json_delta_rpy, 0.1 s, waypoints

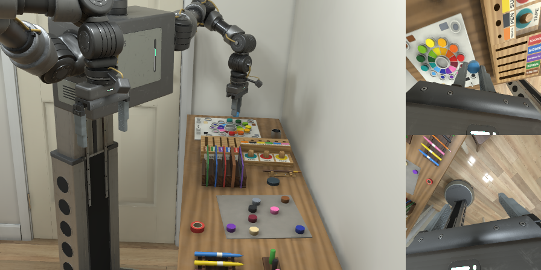R 361 -349 405, 0 0 -100, 0 -100 0, 110. L 126 600 142, 0 0 -100, 12 -99 0, 26. Base. Camera 1106 -1029 833, -53 75 -39, 81 59 5

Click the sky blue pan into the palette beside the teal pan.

{"right": {"position": {"x": 0.1, "y": 0.1, "z": 0.5}, "rotation": {"roll": 0.0, "pitch": -0.1, "yaw": 0.0}}, "left": {"position": {"x": -70.4, "y": 38.4, "z": -1.8}, "rotation": {"roll": 0.0, "pitch": 0.0, "yaw": 2.9}, "grip": 0.00}, "base": {"forward": -0.1, "left": 0.0, "turn_left": 0.0}}
